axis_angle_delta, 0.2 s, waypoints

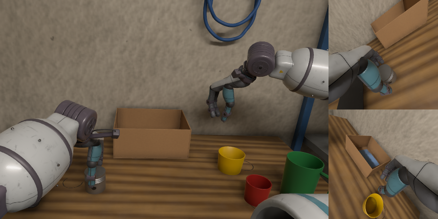R 769 115 1097, 0 -1 -100, 88 47 -1, 26, tips 21 35 153, 30 81 155, 6 82 154. L 624 541 951, -1 -1 -100, -100 0 1, 92, tips 21 -2 153, 30 -114 155, 5 -114 154. Camera -117 417 1447, 93 -11 -35, -9 -99 7

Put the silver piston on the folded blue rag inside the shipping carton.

right position: 0.0 0.0 0.0; rotation: 0.32 -0.63 -0.71 0.1; gripper: 2.7; thumb: 0.0 0.0 0.0
left position: 0.1 0.0 -2.1; rotation: 0.04 -1.00 -0.09 0.2; gripper: 9.2; thumb: 0.0 0.0 0.0; index: 0.0 0.0 0.0; middle: 0.0 0.0 0.0
